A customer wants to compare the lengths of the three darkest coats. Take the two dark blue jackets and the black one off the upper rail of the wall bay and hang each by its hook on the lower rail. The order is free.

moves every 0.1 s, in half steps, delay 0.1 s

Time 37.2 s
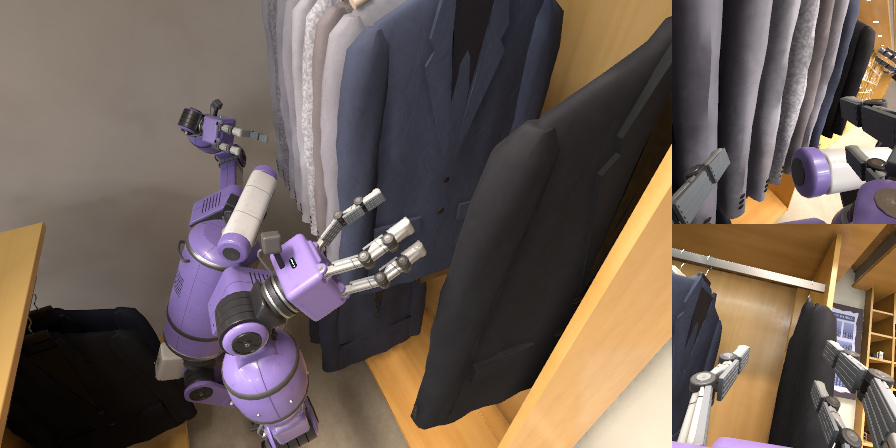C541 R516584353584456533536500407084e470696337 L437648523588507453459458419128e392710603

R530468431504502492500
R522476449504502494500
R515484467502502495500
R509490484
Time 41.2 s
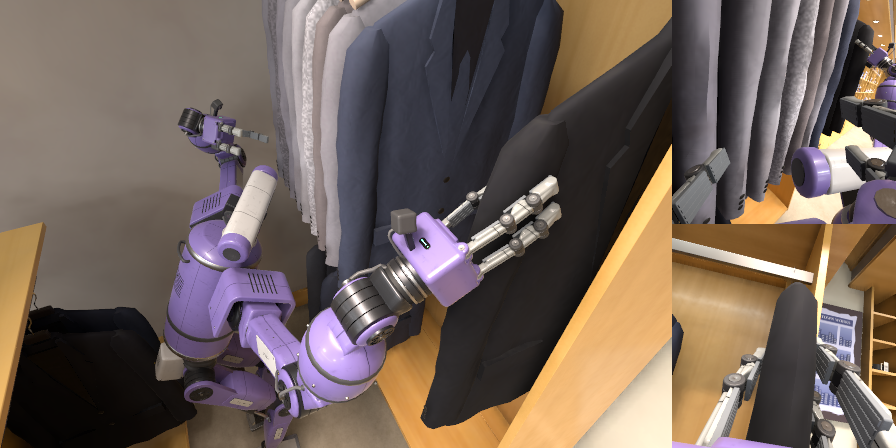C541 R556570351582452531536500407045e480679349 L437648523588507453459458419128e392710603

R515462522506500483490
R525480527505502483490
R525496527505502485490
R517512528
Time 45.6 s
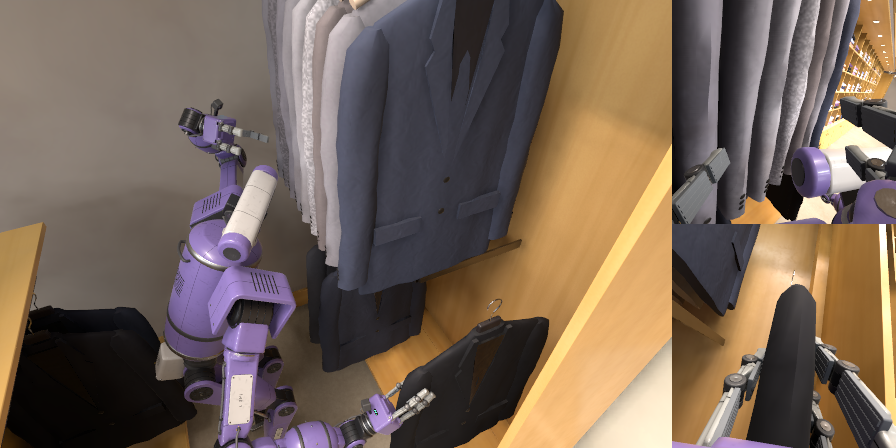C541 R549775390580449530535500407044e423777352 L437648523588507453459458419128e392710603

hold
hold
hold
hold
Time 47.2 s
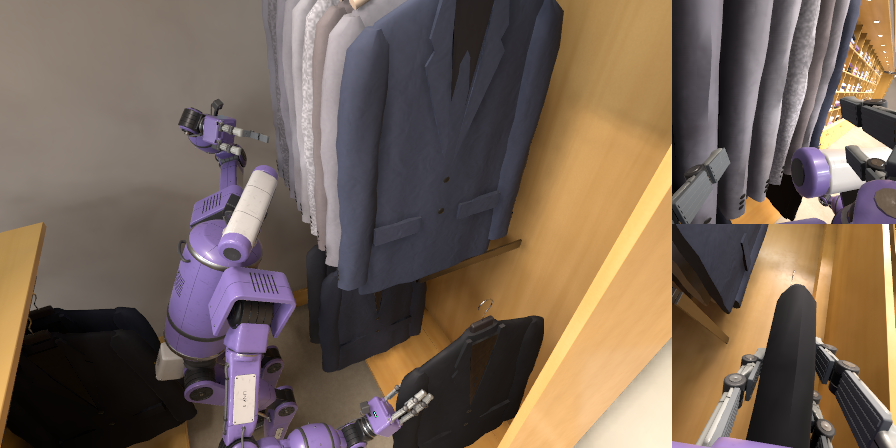C541 R548781392577446532536496407045e426779353 L437648523588507453459458419128e392710603

R485576533488500485500e538512510
R482586539484498487500e545512511
R481584541482500485500e543514518
R478578544481502483500e542518523
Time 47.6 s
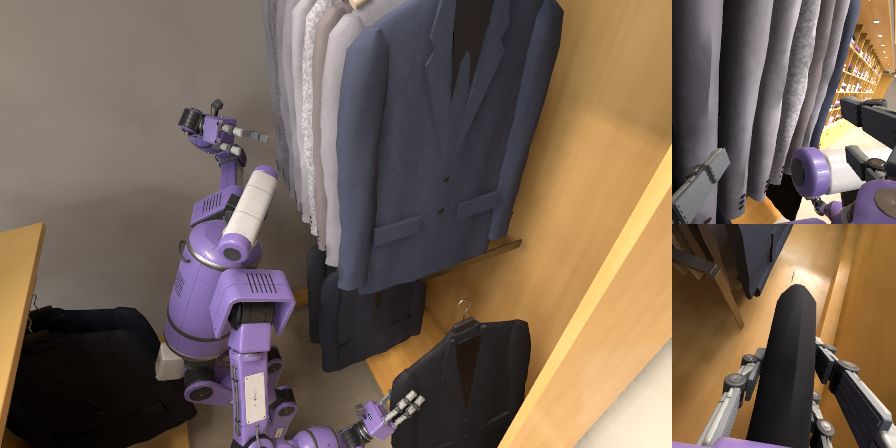C541 R545800399575446539535482408045e434781354 L437648523588507453459458419128e392710603

R476572549480504480500e543522529
R476566551480502480500e537524536
R478560555482502479500e535524538
R477548560485502478500e530524540
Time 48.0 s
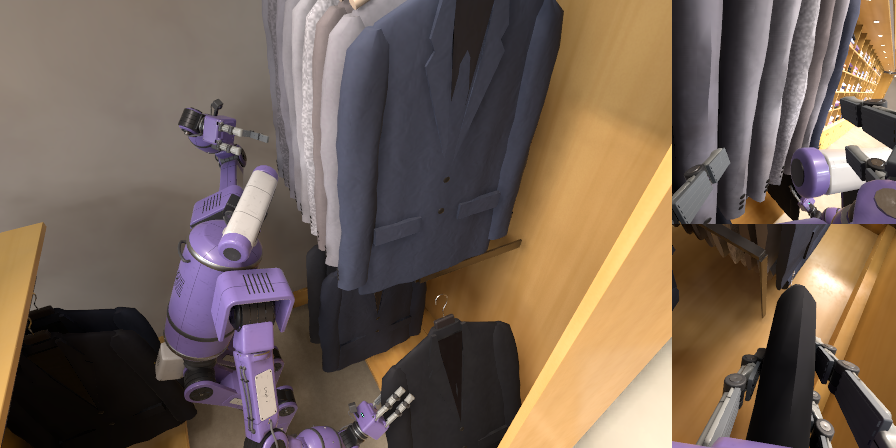C541 R539818410572449546531465412044e441786359 L437648523588507453459458419128e392710603

R479528565489504481500e518520536
R482508568494502483500e515512529
R482498573e513512529
R481490577505498483500e507518536
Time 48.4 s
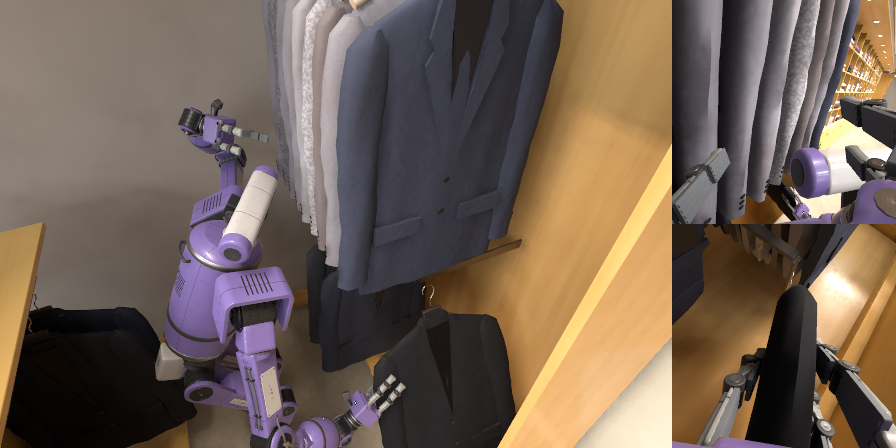C541 R535825424573451548528458414045e444790364 L437648523588507453459458419128e392710603

R479484582508498482500e501524544
R478484585512500485500e495526551
R475480588514500486500e490526553
R471480589514500486500e488528555
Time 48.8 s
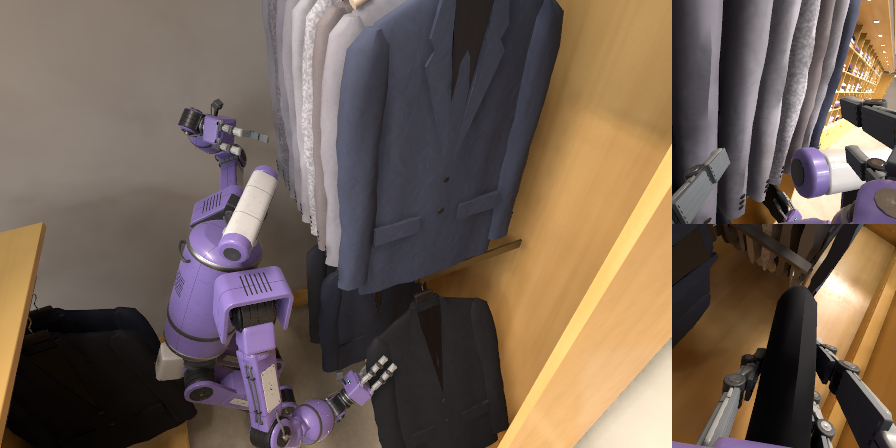C541 R529822444574448543527465410045e441796374 L437648523588507453459458419128e392710603

R471480589517500487500e490528561
R473478589519500487500e494526566
R473478589517500489500e496522570
R471480589517500489500e496520572
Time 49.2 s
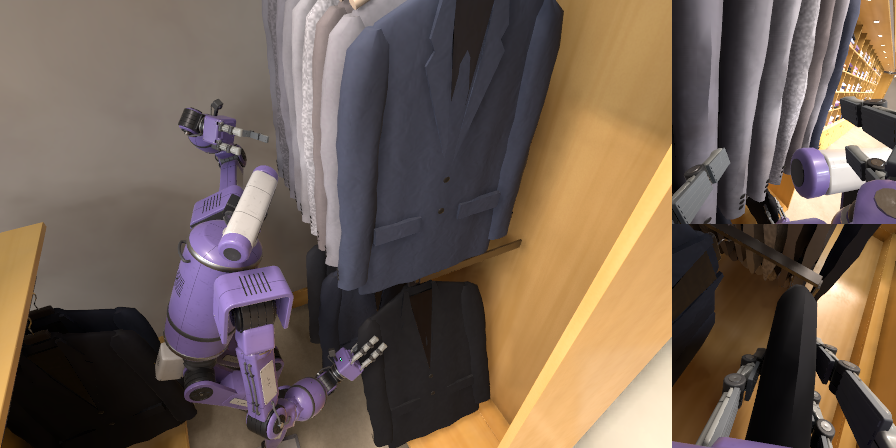C541 R523820461575445536527475407045e437801384 L437648523588507453459458419128e392710603

R471482589517502489500e498520575
R473480589517502489500e500518577
R474478591517500489500e503512578
R473480584517500489500e507508576
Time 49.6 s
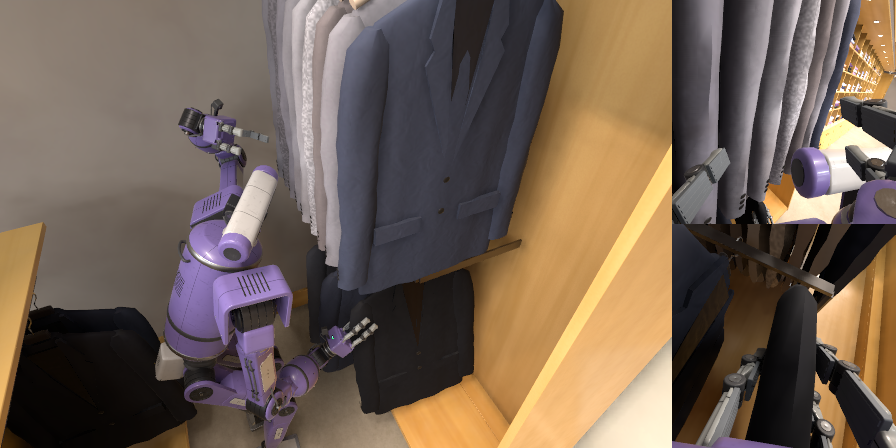C541 R517817481578444528525487404045e432806400 L437648523588507453459458419128e392710603

R475480577517500489500e510506573
R480484563514502491500e509502559
R488486543509500490500e513498540
R493492522506500487500e516496522
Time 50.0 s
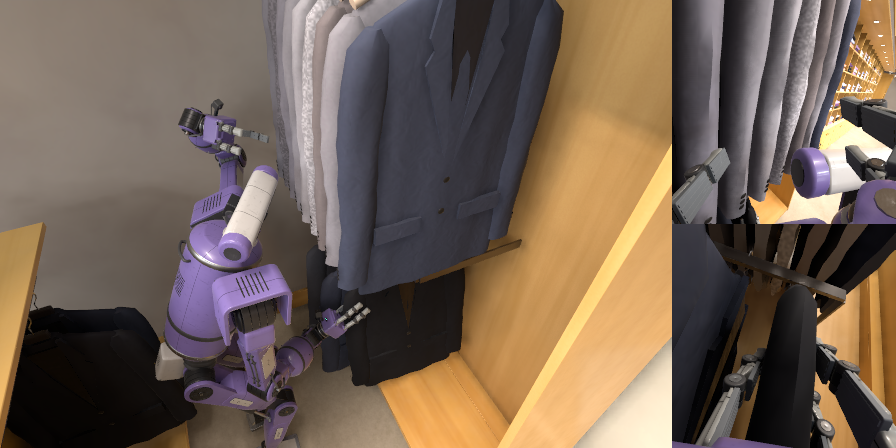C541 R512814496580443522524497403045e430808416 L437648523588507453459458419128e392710603

Re518500508
R500492500e519498506
Re515498501
Re518498502
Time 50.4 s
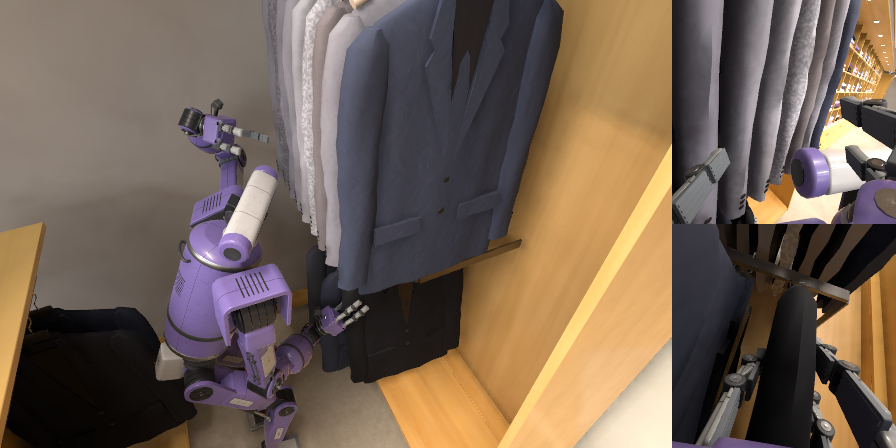C541 R511814498579443522525497403045e430808418 L437648523588507453459458419128e392710603

Re520498503
R500492500506502483500e521496505
R497490499505498485500e516496496
R489482498504492488500e506494476
